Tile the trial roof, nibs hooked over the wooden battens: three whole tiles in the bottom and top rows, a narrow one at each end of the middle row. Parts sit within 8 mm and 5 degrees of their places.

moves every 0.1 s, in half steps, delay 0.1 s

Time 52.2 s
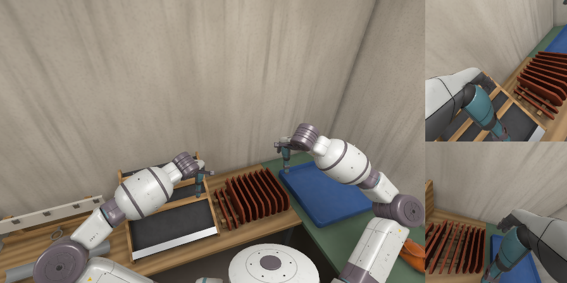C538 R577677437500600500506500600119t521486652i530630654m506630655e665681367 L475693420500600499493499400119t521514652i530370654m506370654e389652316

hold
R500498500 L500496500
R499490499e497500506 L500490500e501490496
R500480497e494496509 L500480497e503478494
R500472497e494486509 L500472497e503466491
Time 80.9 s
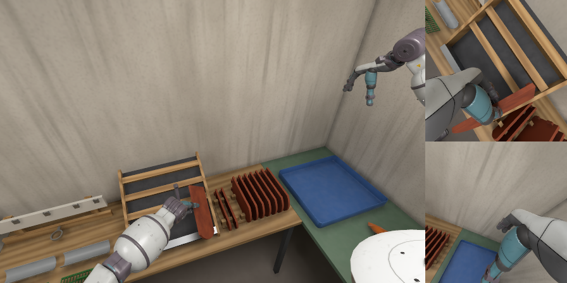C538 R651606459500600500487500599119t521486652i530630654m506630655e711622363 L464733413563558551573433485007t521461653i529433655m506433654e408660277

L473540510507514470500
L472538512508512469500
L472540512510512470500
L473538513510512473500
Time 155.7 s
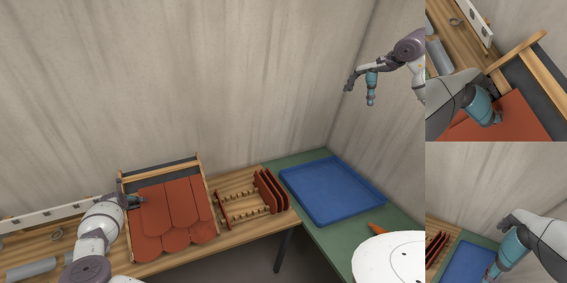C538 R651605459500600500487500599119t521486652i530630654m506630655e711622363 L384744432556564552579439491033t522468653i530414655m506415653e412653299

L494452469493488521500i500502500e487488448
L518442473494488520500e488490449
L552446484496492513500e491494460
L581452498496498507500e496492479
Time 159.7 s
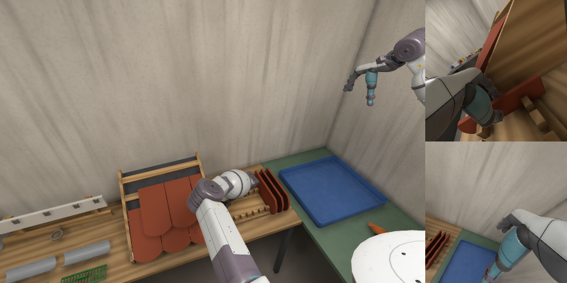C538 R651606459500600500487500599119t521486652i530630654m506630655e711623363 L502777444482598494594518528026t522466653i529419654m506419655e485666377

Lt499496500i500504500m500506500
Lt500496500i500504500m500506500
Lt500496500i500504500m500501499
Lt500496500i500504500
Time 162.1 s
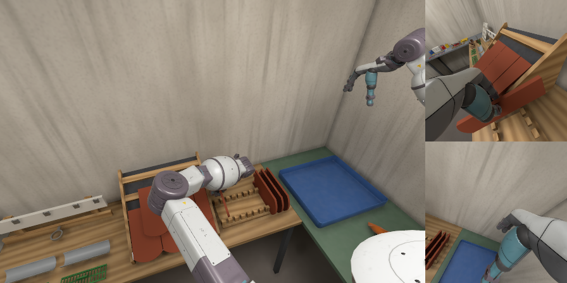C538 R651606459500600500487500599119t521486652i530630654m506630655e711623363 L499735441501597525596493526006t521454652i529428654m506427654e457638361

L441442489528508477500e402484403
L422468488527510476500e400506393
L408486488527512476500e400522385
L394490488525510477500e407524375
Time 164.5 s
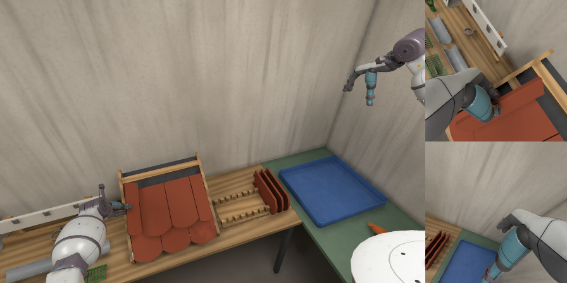C538 R651606459500600500487500599119t521486652i530630654m506630655e711623363 L376732414557563552578438490006t521454652i529428654m506427654e408654277

L494498497500500500500
L501496499
hold
L500500500
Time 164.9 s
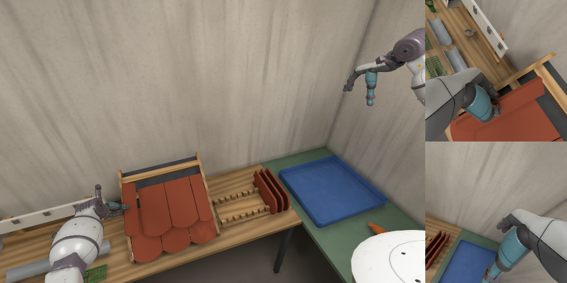C538 R651606459500600500487500599119t521486652i530630654m506630655e711622363 L374732413557563552578438490006t521454652i529428654m506427654e408654278

L499510507503498497500
L499522513504496496500
L500528514504496496500t505475490i501520492m500506497
L500528514504496496500
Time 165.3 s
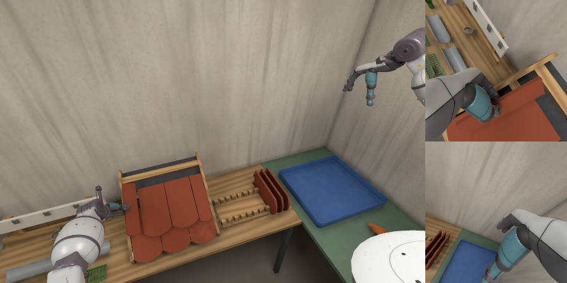C538 R651606459500600500487500599119t521486652i530630654m506630655e711622363 L374735415557561554577437490006t521454652i529428654m506427654e408655279

L500524514
L500522511
L496518510500502500500e503500525
L494516509500504497500e504500527
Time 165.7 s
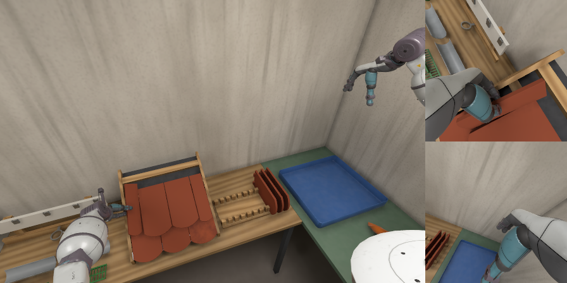C538 R651606459500600500487500599119t521486652i530630654m506630655e711622363 L374741418558560556576436490006t522454652i531429654m506427653e409656284

L496516510501506496500
L494518509501506496500
L497512506500504497500
L501506504
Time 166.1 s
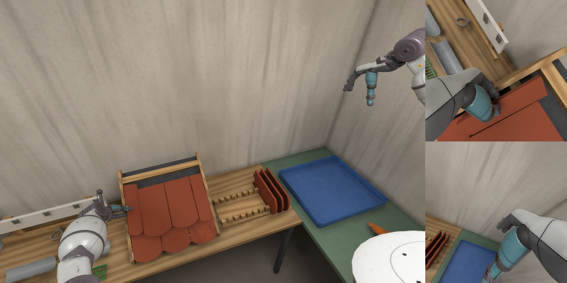C538 R651606459500600500487500599119t521486652i530630654m506630655e711622363 L372744419562558553573433487006t522454652i531428655m506426654e410657289

hold
hold
L504504504500498503500t503482494i498516494m500506498
L506504506499498504500t501494498i499505498m500502499
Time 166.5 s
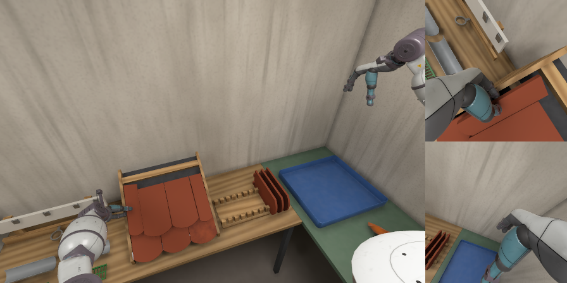C538 R651606459500600500487500599119t521486652i530630654m506630655e711623363 L372744419562557553573433487006t522453652i531427655m506426654e410658290

L506504506499498504500t500501500i501500500m500500499
L506502506497498506500m500500499
L504498507497498509500t500502500i500501499m500500499
L497492509497498509500i500500499m500499500
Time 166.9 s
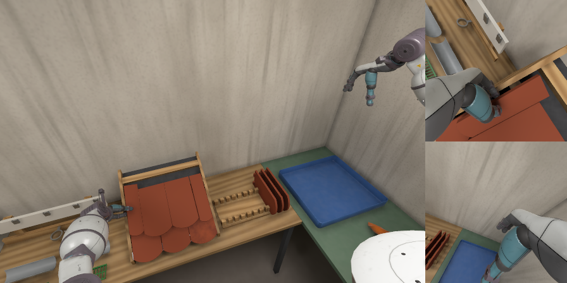C538 R651606459500600500487500599119t521486652i530630654m506630655e711623363 L373744420559560553575435489010t522455652i532425655m506424654e410657289

L477484506496496510500t501502500i500498499m500497500
L458480500496494513500t501508500i499493499m500493500
L455478495496494513500t500511501i499490500m500490500
L465480490496496513500i498492500
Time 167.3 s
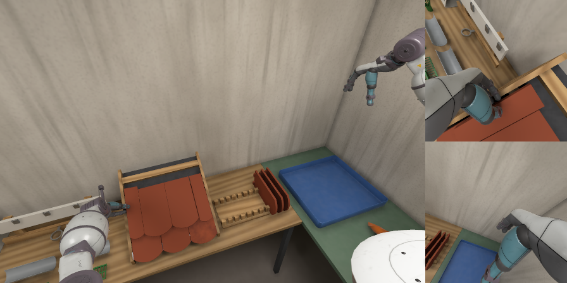C538 R651606459500600500487500599119t521486652i530630654m506630655e711622363 L367741421553566554581441493020t522460652i531420654m506419654e410656291

L482488493t499505501i499497500m500498500
Li499501500m500502500
hold
L500500500
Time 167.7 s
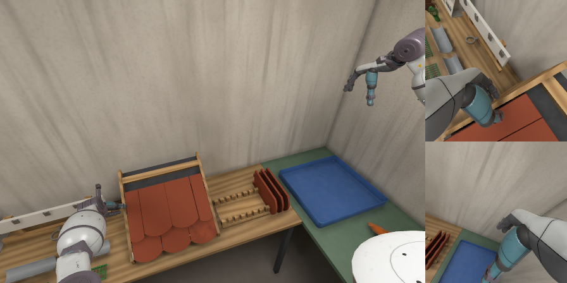C538 R651606459500600500487500599119t521486652i530630654m506630655e711622363 L363739419549569553583445495032t521467653i530415654m506415654e410655290

hold
hold
hold
L500500500
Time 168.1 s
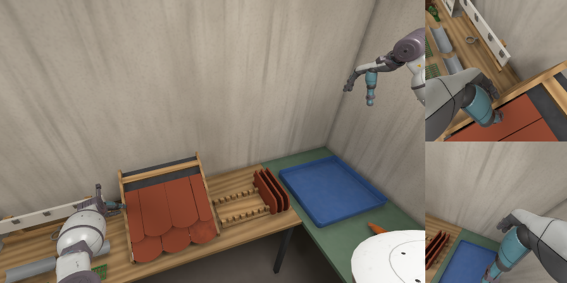C538 R651606459500600500487500599119t521486652i530630654m506630655e711623363 L363739419549569553583445495031t521468653i530416655m506416654e410655290

hold
hold
L520488500t500499500
L542476500t500495499i500503499m500501500
L574468505497498503500t500499500i500501500e494478475
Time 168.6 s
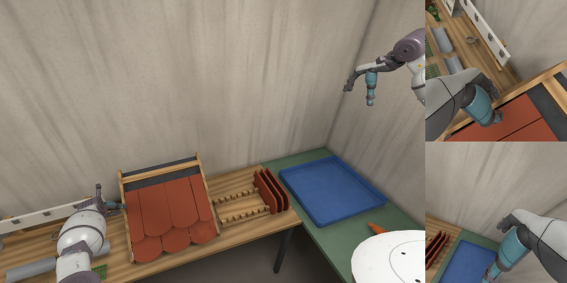C538 R651606459500600500487500599119t521486652i530630654m506630655e711623363 L364739419549569553583445495031t521467653i530416655m506416654e410654289

L596470513493498504500t500498500i500501500
L612476523487498504500t500494499i500503500m500502500
L613488530483498506500t500501500i500501500m500501500
L613492536482498507500
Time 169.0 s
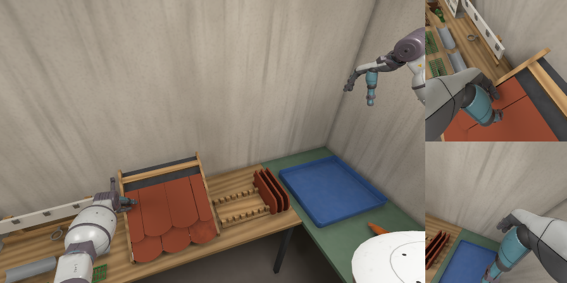C538 R651605458500600500487500599119t521486652i530630654m506630655e711622363 L383733421546573551585447499026t522464653i530418654m506417654e409650285

L613494536482498507500
L615492535482498507500
L615492535482498507500
L613492533482498507500
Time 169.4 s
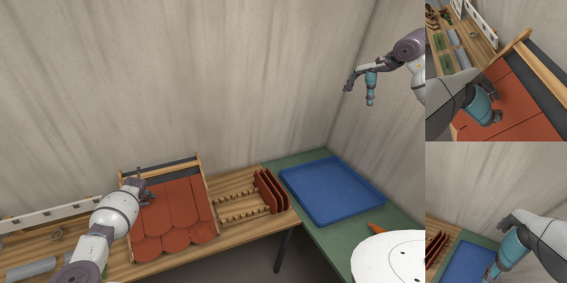C538 R651606459500600500487500599119t521486652i530630654m506630655e711623363 L406732428541581542587452507027t521466653i530418654m506418654e411647295

L613494533482498507500e530474580
L613494536482498507500e536470586
L613494536482498507500e543470590
L613496533482498507500e549474593
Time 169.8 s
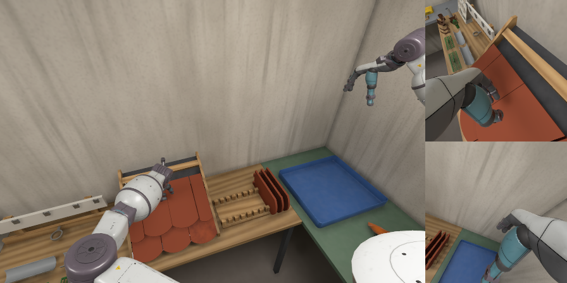C538 R651605459500600500487500599119t521486652i530630654m506630655e711622363 L429730435535588533590459515027t521466653i530418654m506418654e417642311

L613490536482498507500e556474594
L613492533482498507500e561478594
L613494533482498507500e569482596
L615494535483498506500e574484593
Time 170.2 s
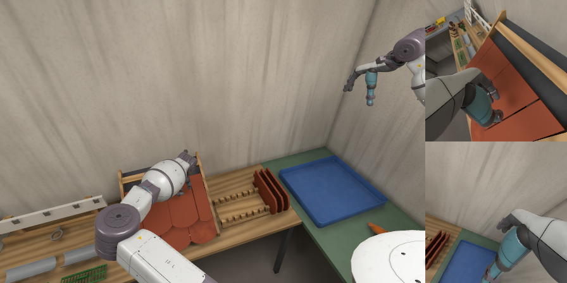C538 R651606459500600500487500599119t521486652i530630654m506630655e711623363 L453730441530593521592466521027t521466653i530418654m506418654e429637331

L612496535484498507500e578492591
L612498532486498506500e580494584
L612500532487498504500e583496579
L612500532490498504500e583498570
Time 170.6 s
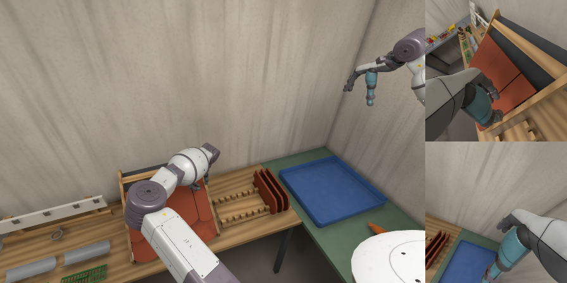C538 R651606459500600500487500599119t521486652i530630654m506630655e711623363 L477729448525596511593473527027t521466653i530418654m506418654e445634350

L613502530e580504565
L612504529496500501500e577508556
L611508528e575510552
L611508528e577510548
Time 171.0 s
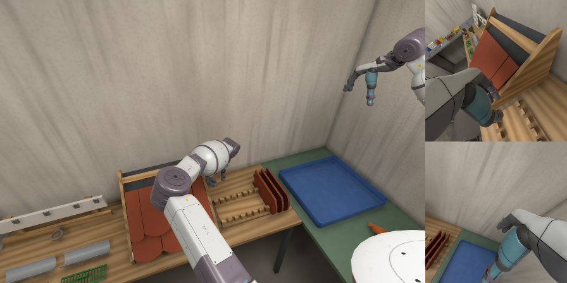C538 R651606459500600500487500599119t521486652i530630654m506630655e711623363 L500729454522597506593477529027t521466653i530418654m506418654e462635364

L611508528e580512545
L612506529e582514542
L613508527e587516540
L612510526e589518538
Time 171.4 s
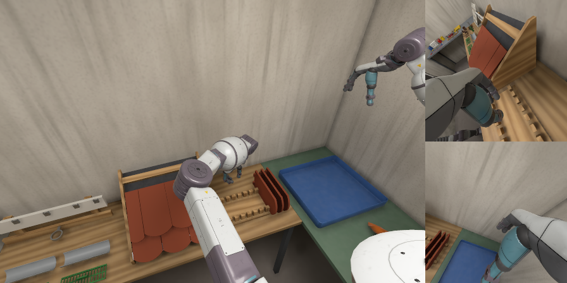C538 R651605459500600500487500599119t521486652i530630654m506630655e711622363 L524731460522597506593477529027t521466653i530418654m506418654e479638374

L611508528e594518533
L609510529e598522529
L606518526e599528525
L596534525e595538521
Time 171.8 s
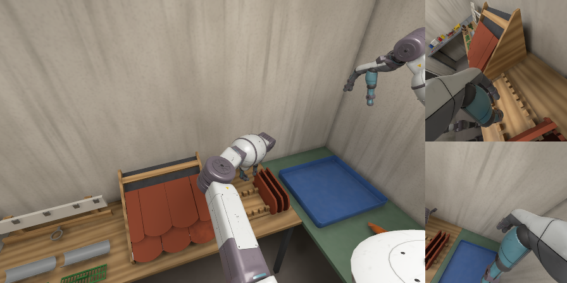C538 R651605459500600500487500599119t521486652i530630654m506630655e711623363 L547733466522597506593477529027t521466653i530418654m506418654e499642381

L581552521e585546516
L557574514e567554509
L535584510
L516576507
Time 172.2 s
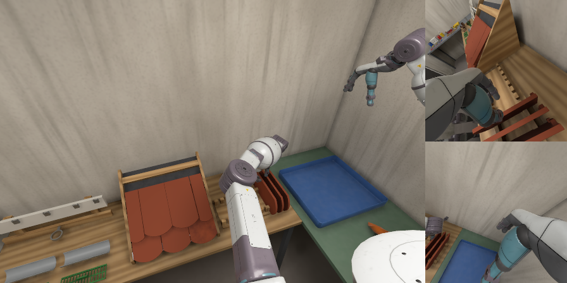C538 R652606459500600500487500599119t521486652i530630654m506630655e711623363 L565743470522597505593477529027t521466653i530418654m506418654e518652385

L504564501
L499548499
L499538499
L500524500
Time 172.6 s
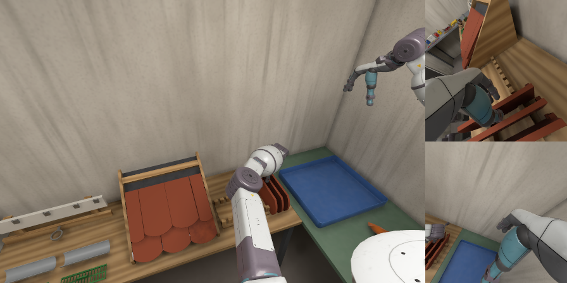C538 R651606459500600500487500599119t521486652i530630654m506630655e711622363 L567757471522597506593477529027t521466653i530418654m506418654e523661385

hold
hold
hold
Lt500499500i500501500m500501500
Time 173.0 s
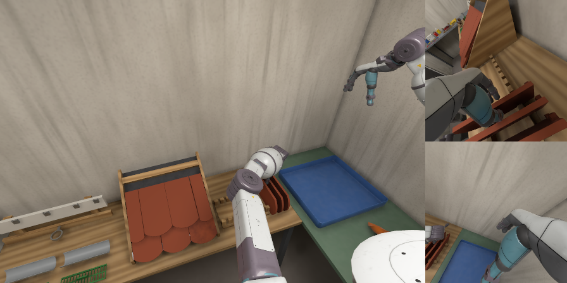C538 R651606459500600500487500599119t521486652i530630654m506630655e711622363 L567760471522597506593477529027t521466653i530418654m506418654e523663385

Lt500496500i500504500m500504500
hold
Lt500496500i500504500m500504500
Lt500496500i500504500m500504500
Li500504500m500504500
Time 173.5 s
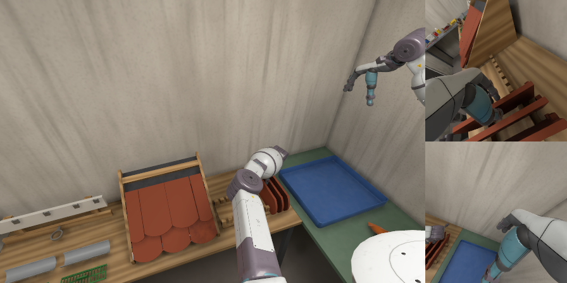C538 R651606459500600500487500599119t521486652i530630654m506630655e711623363 L567760471522597506593477529020t522462653i530422654m506422654e523663385

Lt500501500i500504500m500504500
Li500504500m500504500
Li500504500m500504500
Li500505500m500505500
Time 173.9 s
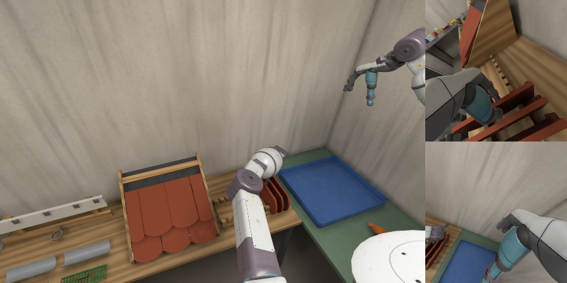C538 R651606459500600500487500599119t521486652i530630654m506630655e711623363 L567760471522597506593477529014t521462653i530427654m506427654e523663385

Li500505500m500505500
Li500505500m500505500
Lt500493499i500503499m500501500
Lt502481495i500508496m500503498
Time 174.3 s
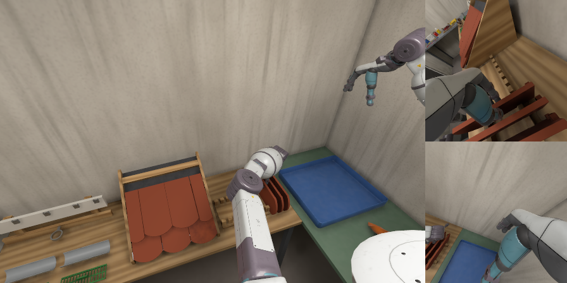C538 R651606459500600500487500599119t521486652i530630654m506630655e711623363 L567760471522597506593477529011t521463653i530432655m506432655e523663385

Lt503471490i499514493m500506496
Lt503471489i499517492m501508495
L500496500t503472490i499519492m501510495
L503482494507500501500
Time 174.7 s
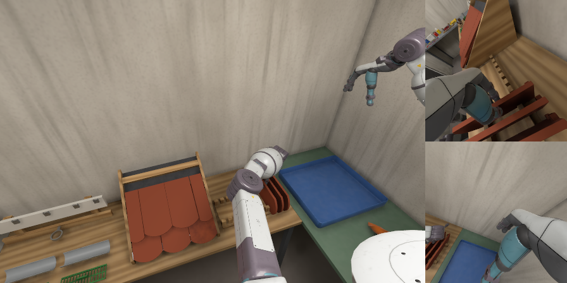C538 R651606459500600500487500599119t521486652i530630654m506630655e711623363 L567760471522597506593477529007t521459653i529432654m506431654e523663385

L504462490511500503500e469454500
L503438486517500503500e459434499
L498420484518500501500e455426495
L496406482518502498500e446424492
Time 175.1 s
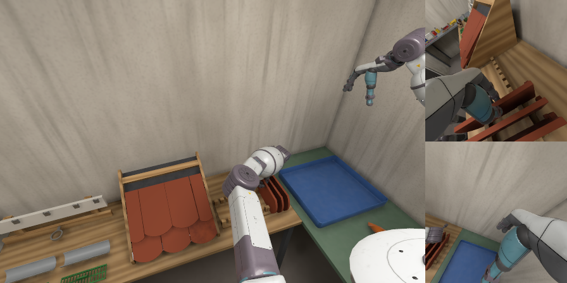C538 R651606459500600500487500599119t521486652i530630654m506630655e711623363 L567754470520597513594477527007t521459653i529431654m506431655e518656385

L494404480516502496500e441430489
L490404482513502493500e438434486
L484406485513502490500e435434481
L467406485515502490500e425434474
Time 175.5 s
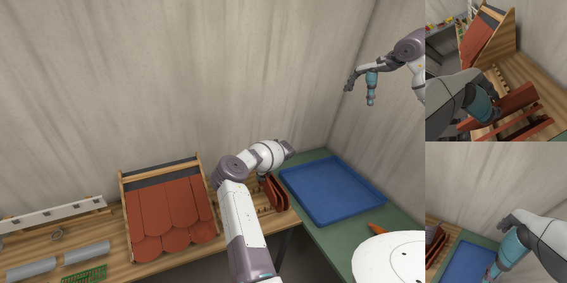C538 R651606459500600500487500599119t521486652i530630654m506630655e711623363 L566736467521594525594473523007t520458653i529432654m506430655e507641383

L448410482515504490500e412440467
L424424484514504491500m501512494e399452460
L405440485513504490500e392464453
L394454488511504491500e389474447
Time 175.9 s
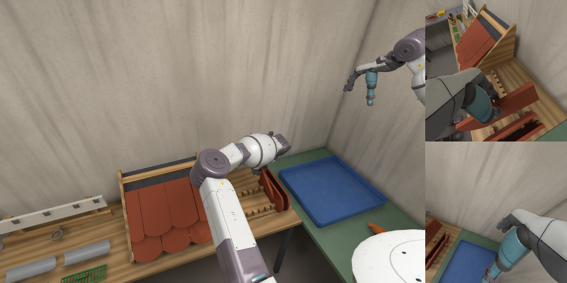C538 R652606459500600500487500599119t521486652i530630654m506630655e711622363 L557718464527590535592465517007t520458653i529432654m506430655e489628376

L390456489511504491500e392478441
L390460489511504491500e393486437
L391458488511504491500e398490433
L390458487511504491500e402494429
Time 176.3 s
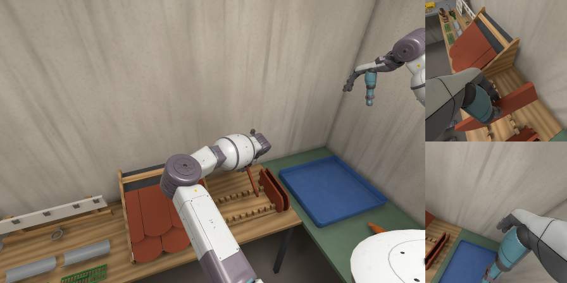C538 R651606459500600500487500599119t521486652i530630654m506630655e711623363 L534710463534584542590459511007t521458653i529432654m507430655e466624364

L390458487511504491500e408498426
L390458487513504490500e413502423
L390460487513504490500e417506421
L388464488513504490500t505473490e422512420
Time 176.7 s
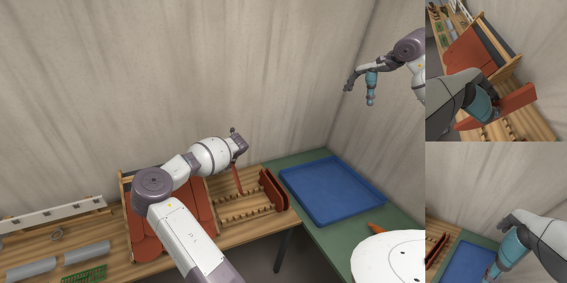C538 R651606459500600500487500599119t521486652i530630654m506630655e711623363 L512702461540579547588453505007t521458653i529432654m507431654e447624348

L388472485511504491500e427520420
L387478487511504489500e430526417
L385488485510506487500e436532417
L384510484507508484500e441542423
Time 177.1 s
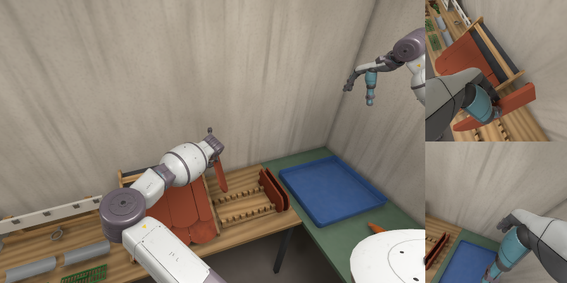C538 R651605459500600500487500599119t521486652i530630654m506630655e711622363 L488696459546572552585447498007t521459653i529432654m507431654e431627331

L385516485508508483500e447542423
L388524485508508483500e456544431
L394528485507508484500e463544438
L416522488506506486500e474532455
